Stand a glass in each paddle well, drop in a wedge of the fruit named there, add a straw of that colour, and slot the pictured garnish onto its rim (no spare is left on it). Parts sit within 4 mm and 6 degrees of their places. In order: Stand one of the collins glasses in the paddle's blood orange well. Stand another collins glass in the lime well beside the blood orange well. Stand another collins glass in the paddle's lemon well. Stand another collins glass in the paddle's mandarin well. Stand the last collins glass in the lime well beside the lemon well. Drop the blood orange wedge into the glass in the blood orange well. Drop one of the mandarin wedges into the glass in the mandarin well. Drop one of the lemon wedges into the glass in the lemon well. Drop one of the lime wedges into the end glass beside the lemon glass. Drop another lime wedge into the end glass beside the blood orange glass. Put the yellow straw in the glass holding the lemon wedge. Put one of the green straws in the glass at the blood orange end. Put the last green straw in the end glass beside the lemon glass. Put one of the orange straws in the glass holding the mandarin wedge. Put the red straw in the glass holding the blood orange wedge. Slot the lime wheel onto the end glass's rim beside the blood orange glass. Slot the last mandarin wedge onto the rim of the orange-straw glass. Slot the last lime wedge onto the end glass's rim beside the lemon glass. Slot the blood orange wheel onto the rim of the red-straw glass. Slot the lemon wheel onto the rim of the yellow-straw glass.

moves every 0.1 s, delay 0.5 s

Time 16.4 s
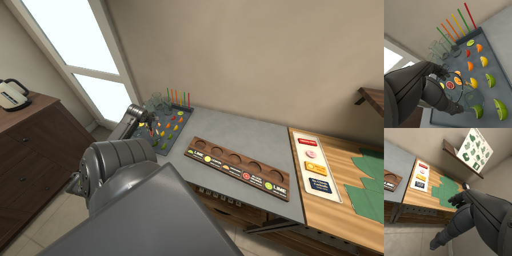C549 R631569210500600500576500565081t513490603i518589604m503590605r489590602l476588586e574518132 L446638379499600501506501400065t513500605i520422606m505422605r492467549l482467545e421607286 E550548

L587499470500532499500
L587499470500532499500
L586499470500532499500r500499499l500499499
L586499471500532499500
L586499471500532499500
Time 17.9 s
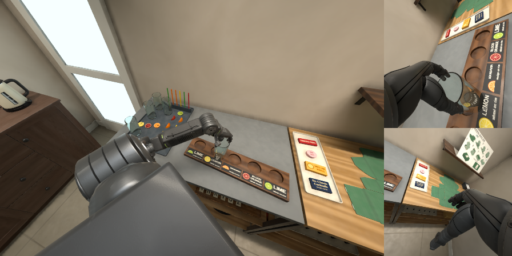C549 R631569210500600500576500565081t513490603i518589604m503590605r489590602l476588586e573518131 L546639346500600500407500463065t513500605i520422606m505422605r491464547l482465543e451610318 E550548

L559503479500522499500
L545505484500517499500
L528504490500511499500
L514502495
hold
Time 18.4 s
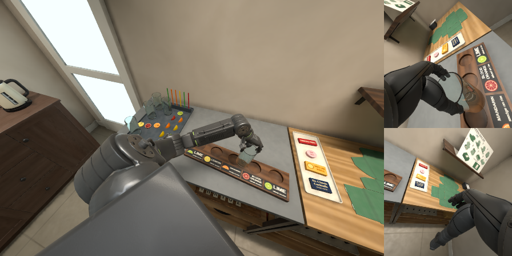C549 R631569210500600500576500565081t513490603i518589604m503590605r489590602l476588586e573518131 L578640336500600500400500504065t513500605i520422606m505422605r491464547l482465543e481610323 E550548

hold
L499499500500500499500
hold
hold
L498503500
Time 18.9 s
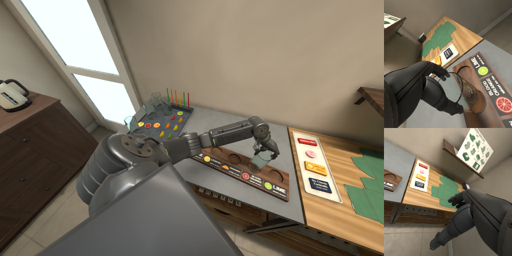C549 R630569210500600500576500565081t513490603i518589604m503590605r489590602l476588586e572518132 L593642331500600500402500522065t513500605i520422606m505422605r491464547l482465543e498606321 E550548

L497506500
L497509500
L497509500
hold
L498503500
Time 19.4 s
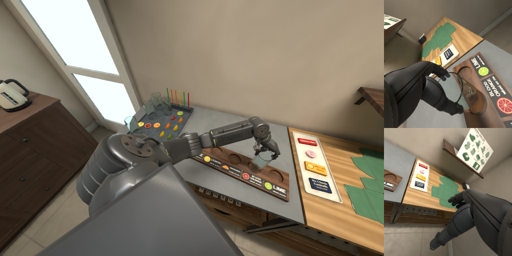C549 R631569210500600500576500565081t513490603i518589604m503590605r489590602l476588586e573518131 L593642331501600500403501522065t513500605i520422606m505422605r491464547l482465543e499606321 E550548

hold
hold
Lt500481500
hold
hold
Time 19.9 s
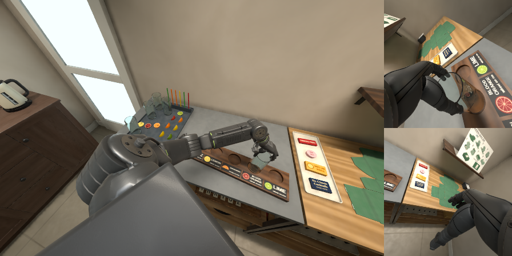C549 R631569210500600500576500565081t513490603i518589604m503590605r489590602l476588586e573518131 L593645331501600500403501522065t513500605i520422606m505422605r491464547l482465543e499607320 E550548

hold
L498498500
L497497500
hold
L497498500
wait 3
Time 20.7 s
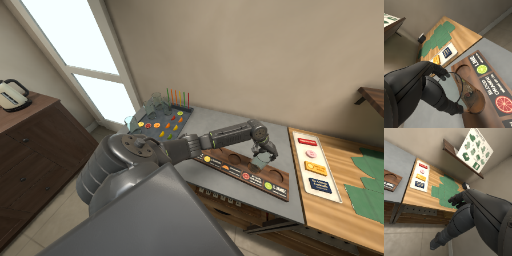C549 R631569210500600500576500565081t513490603i518589604m503590605r489590602l476588586e573518131 L593645331501600500403501522065t513500605i520422606m505422605r491464547l482465543e499607320 E550548

L498503500t500490500i500505500m500505500
L498506500t500501500i500501500m500501500
L499507500i500499500m500499500
L499505500t500501500i500498500m500498500
Lt500501500i500497500m500497500
Lt500502500i500497500m500497500
L498499500t500507499i500493499m500491500r500500502l500500502
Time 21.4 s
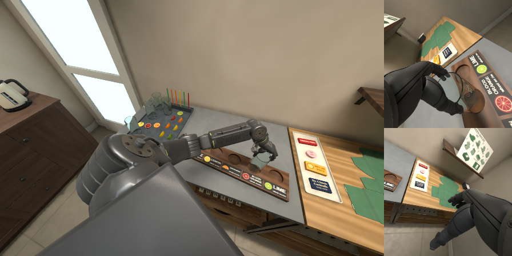C549 R631569210500600500576500565081t513490603i518589604m503590605r489590602l476588586e573518131 L592645331501600500403501522066t513500605i520422606m505422605r491464547l482465543e498607320 E550548

L498494500t500507499i500493499r500501503l500501503
L498485500r500501506l500501505
L497475501r500501505
L491470503500498500500r500500503
L481470506500496500500i500499500r500500502l501500501
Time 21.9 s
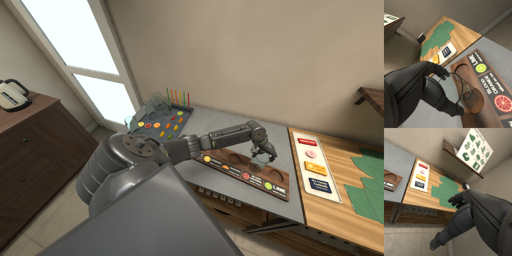C549 R631569210500600500576500565081t513490603i518589604m503590605r489590602l476588586e573518132 L593648331501600500403501522072t513503604i520418605m505418605r491464547l482465543e498608320 E550548

L462476513500490500500l501500501e463497518
L443483520500485500500e443499520
L427489526500481500500r500500501l500500501
L418493528499478500500
L414496529499477500500
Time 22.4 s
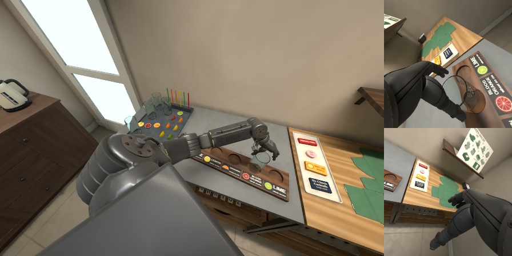C549 R631569210500600500576500565081t513490603i518589604m503590605r489590602l476588586e573518132 L592643331501600500402501522080t513510603i520411604m505411605r491466553l481466548e498607321 E550548

L414498529500477501500r500501501l500501501
L414499530500477501500
L413500530500477501500
L413500530500476501500l501500500e420468490
L413499530500476500500e424463485
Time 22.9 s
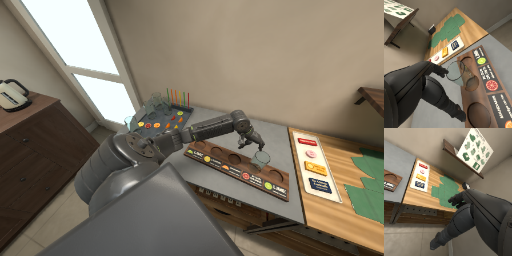C549 R631569210500600500576500565081t513490603i518589604m503590605r489590602l476588586e573518132 L575635338501600501400501506080t513510603i520410604m505411605r491466555l482467549e476607327 E550548

L413499530500476501500e430463479
L414499530500477501500e439474469
L414500531500477501500e448484461
L413500531500476501500e456493454
L412500532501476501500
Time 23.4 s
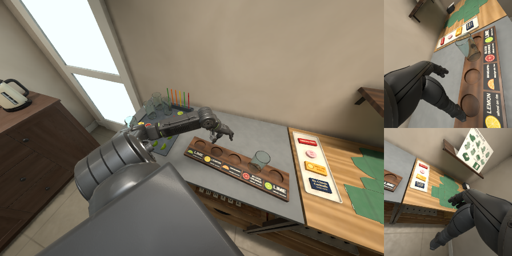C549 R631569210500600500576500565081t513490603i518589604m503590605r489590602l476588586e573518132 L539635350501600500404501471080t513510603i520411604m505411605r491466556l482467550e444600326 E550548

L410501531501476502500
L410501531500476502500
L409501531500475502500
L410501531500475501500
L410501531500475501500
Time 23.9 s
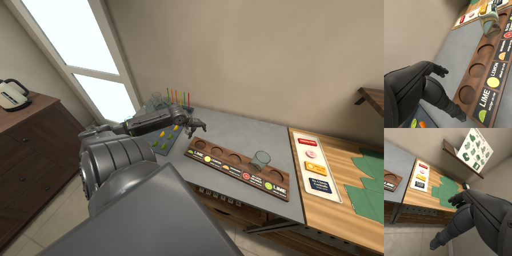C549 R631569210500600500576500565081t513490603i518589604m503590605r489590602l476588586e574518132 L510635360502600500416501446080t513510603i520411604m505411605r491466556l482467550e421591314 E550548

L410501530500476501500
L410501530500476501500
L410502530500475501500
L411502530500475501500
L411502530500475501500e498494505
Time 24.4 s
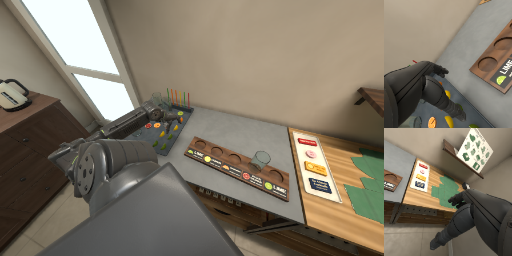C549 R631569210500600500576500565081t513490603i518589604m503590605r489590602l476588586e574518132 L473635374501600500439501420080t513510603i520411604m505411605r491466556l482467550e411591298 E550548

L412503529500476501500
L416504528501477501500
L422505526501478501500
L435507520500482501500
L450508515500486501500
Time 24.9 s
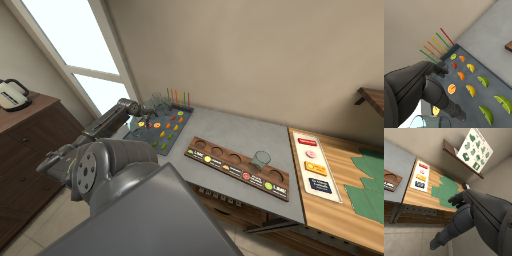C549 R631569210500600500576500565081t513490603i518589604m503590605r489590602l476588586e574518132 L440635386501600500467500405080t513510603i520411604m505411605r491466556l482467550e409590293 E550548

L468507509500491502500
hold
hold
hold
hold
